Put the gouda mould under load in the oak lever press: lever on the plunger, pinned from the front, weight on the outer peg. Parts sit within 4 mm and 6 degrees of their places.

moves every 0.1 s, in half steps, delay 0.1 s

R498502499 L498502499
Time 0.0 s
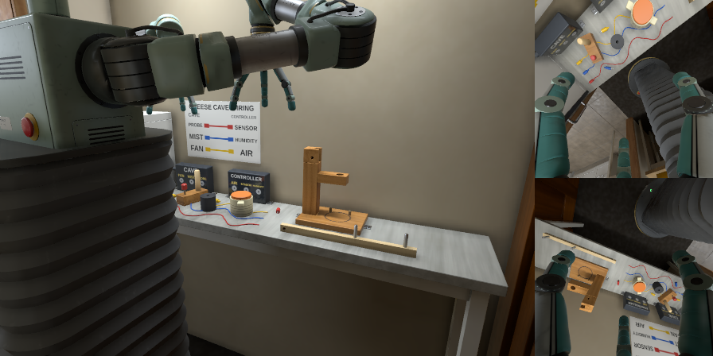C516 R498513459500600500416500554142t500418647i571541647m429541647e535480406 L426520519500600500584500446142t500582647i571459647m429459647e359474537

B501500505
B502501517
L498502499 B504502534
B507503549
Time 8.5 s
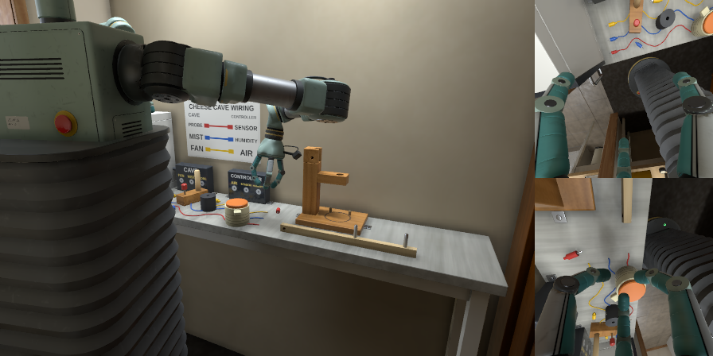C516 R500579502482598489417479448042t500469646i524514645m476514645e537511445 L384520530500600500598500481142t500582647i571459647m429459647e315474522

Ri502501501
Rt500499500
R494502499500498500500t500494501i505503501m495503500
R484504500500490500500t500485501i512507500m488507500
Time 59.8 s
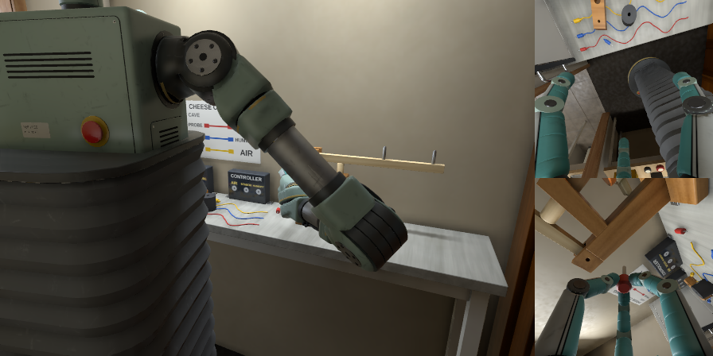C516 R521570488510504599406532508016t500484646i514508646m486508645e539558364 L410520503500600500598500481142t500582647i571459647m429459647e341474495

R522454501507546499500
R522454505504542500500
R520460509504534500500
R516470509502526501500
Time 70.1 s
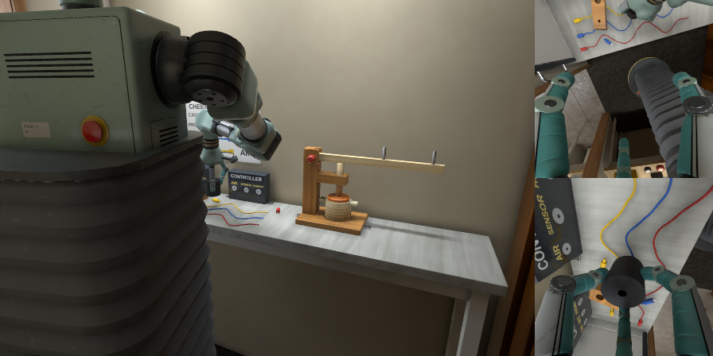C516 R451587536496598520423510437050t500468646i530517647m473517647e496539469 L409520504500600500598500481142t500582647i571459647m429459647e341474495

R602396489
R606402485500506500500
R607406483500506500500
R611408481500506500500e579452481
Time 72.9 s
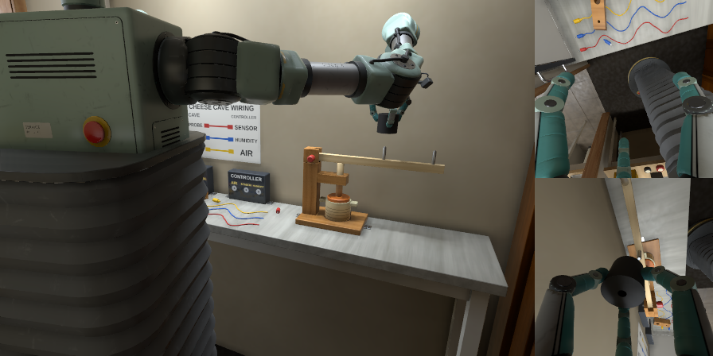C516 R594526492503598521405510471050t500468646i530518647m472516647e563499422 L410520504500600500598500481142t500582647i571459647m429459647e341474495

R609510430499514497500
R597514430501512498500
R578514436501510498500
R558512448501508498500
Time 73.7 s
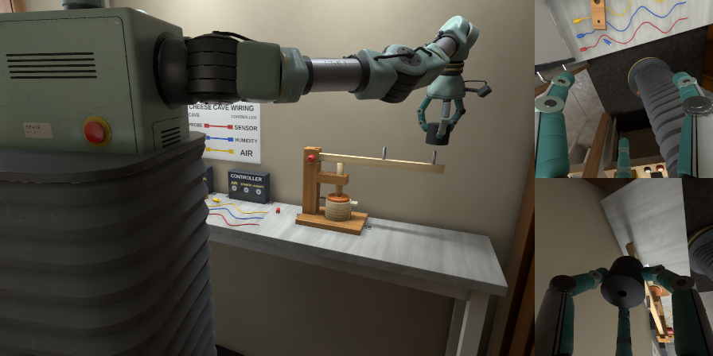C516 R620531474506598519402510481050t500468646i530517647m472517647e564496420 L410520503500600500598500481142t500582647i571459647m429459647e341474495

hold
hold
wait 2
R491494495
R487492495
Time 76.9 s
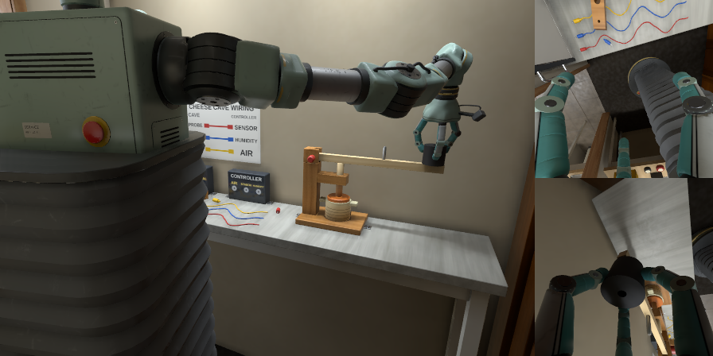C516 R619546474506598518402509481050t500468646i529518647m472516646e565504418 L410520503500600500598500481142t500582647i571459647m429459647e341474495

R496506498t500501500i499500500m501500500
Rt500498500i501501500m499501500
Rt500498500i502501500m498501500
Rt500497500i503502500m497501500
R496500498t500493500i506503500m493504500
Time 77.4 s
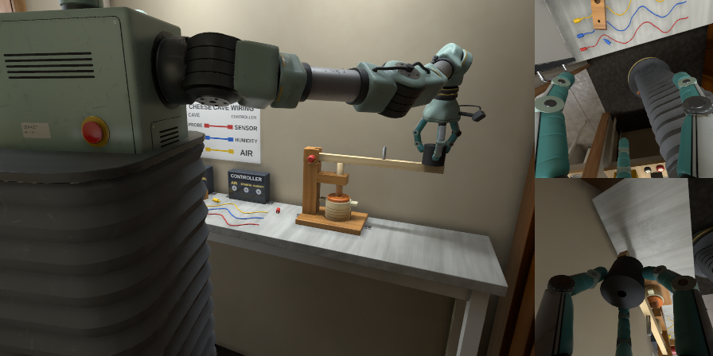C516 R619546474506598518402509481055t500465647i532519647m470518647e565504418 L410520503500600500598500481142t500582647i571459647m429459647e341474495

R496478495t500490500i508504500m491505500
R495452497503500499500t500493500i506503500m493504500
R495426497504500497500t500496500i503501500
R495412497506500497500
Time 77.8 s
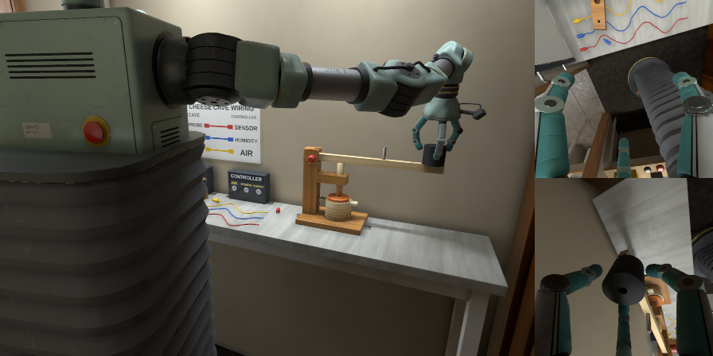C516 R619544475506598518402509481072t500456647i538523647m462522647e565503418 L410520504500600500598500481142t500582647i571459647m429459647e341474495

R494406499505500496500
R494406499505500496500
R494420499
R493440496504500497500
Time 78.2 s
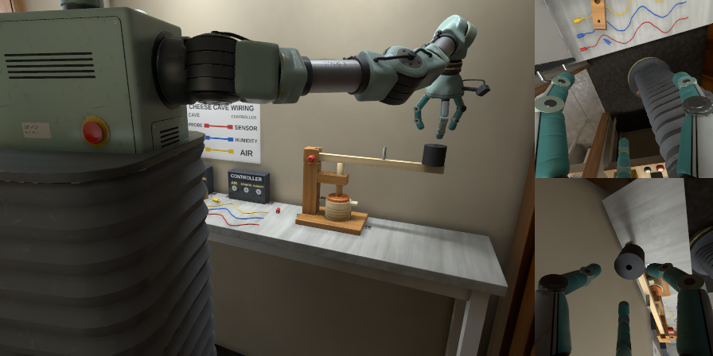C516 R619528475508597521402512481074t500455647i539523647m461522647e565496419 L410520503500600500598500481142t500582647i571459647m429459647e341474495

R495466497
R495484497
hold
hold
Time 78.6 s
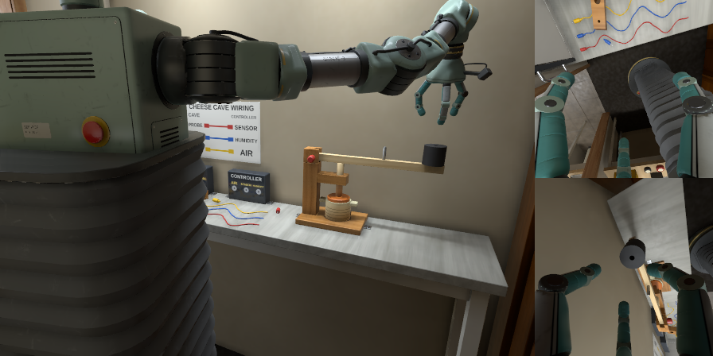C516 R619520475509597522403513482074t500455647i539523647m461522647e564492420 L410520503500600500598500481142t500582647i571459647m429459647e341474495

hold
hold
hold
R496502498
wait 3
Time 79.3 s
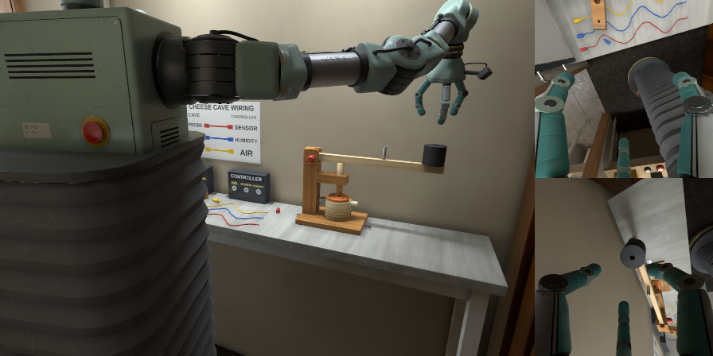C516 R619520475509597522403513482074t500455647i539523647m461522647e564492420 L410520503500600500598500481142t500582647i571459647m429459647e341474495

hold
hold
hold
hold
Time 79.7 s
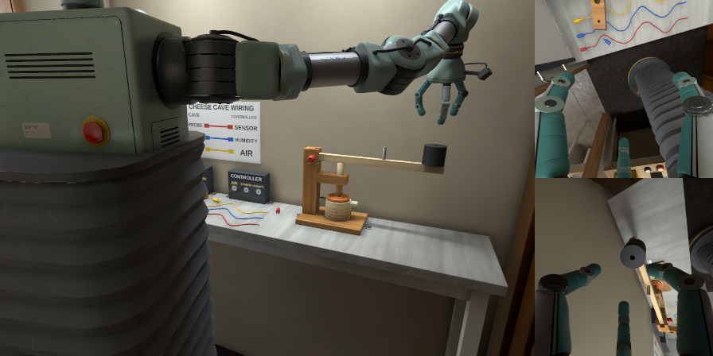C516 R619520475509597522403513482074t500455647i539523647m461522647e564492420 L410520503500600500598500481142t500582647i571459647m429459647e341474495

hold
hold
hold
hold
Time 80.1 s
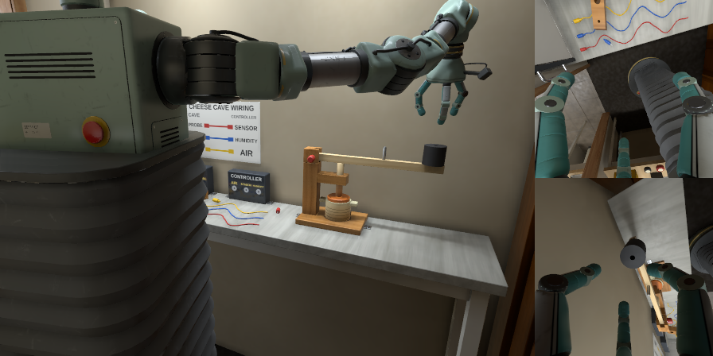C516 R619520475509597522403513482074t500455647i539523647m461522647e564492420 L410520503500600500598500481142t500582647i571459647m429459647e341474495

done
